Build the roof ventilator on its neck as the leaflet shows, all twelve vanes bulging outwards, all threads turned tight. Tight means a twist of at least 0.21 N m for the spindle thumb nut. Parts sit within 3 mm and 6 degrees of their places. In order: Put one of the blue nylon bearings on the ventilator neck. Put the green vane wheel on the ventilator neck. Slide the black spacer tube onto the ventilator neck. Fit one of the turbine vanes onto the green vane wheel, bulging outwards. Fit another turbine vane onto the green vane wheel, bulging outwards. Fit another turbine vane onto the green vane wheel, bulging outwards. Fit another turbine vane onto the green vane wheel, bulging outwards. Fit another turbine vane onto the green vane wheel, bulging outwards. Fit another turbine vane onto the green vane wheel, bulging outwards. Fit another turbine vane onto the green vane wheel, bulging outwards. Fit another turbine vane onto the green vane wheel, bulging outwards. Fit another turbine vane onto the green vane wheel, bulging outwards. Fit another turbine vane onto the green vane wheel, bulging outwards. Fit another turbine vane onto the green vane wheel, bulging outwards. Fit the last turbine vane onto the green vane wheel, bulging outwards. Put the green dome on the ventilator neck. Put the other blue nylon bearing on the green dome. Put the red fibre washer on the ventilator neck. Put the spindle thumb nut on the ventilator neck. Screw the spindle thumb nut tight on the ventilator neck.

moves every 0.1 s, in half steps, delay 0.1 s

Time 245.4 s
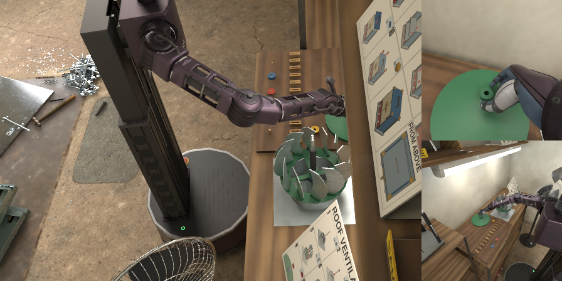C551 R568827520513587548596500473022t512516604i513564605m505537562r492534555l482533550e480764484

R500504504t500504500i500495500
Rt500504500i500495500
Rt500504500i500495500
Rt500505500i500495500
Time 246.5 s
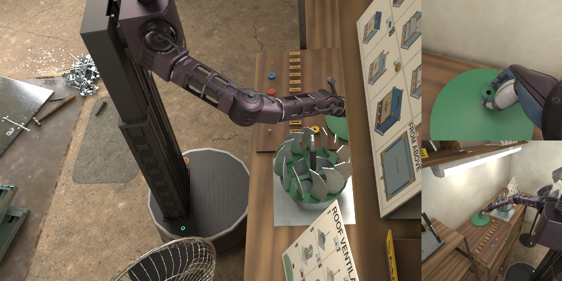C551 R569828521513587548596500473012t513521604i513556605m505537559r492534553l482533548e481766485

Rm500500497r500500498l500500498
R496494501m500500497r500500498l500500498
R498482501r500501498
R496464501i501494498l500501499
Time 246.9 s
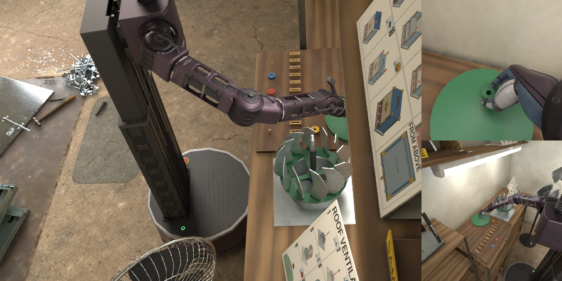C551 R569828521513587548596500473013t513521604i513556606m505537556r492534550l482534545e481766485

R493444498t501508498i501493498
R484428493t501509498i501491498r499501499l500501499
R475416486t502510497i502490497m500501499
R469404480t502512497i502488496r500501498l500500499e472448449
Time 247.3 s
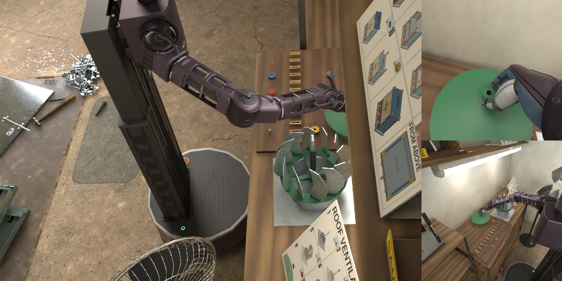C551 R568820520513587548596500473013t512521604i512556605m506537555r492535549l482535544e479762481

R462390474t502513497i502487496m500501499l500500499e463438443
R458380469t502515496i502486496m500500499r500501499
R454372469
R452372465
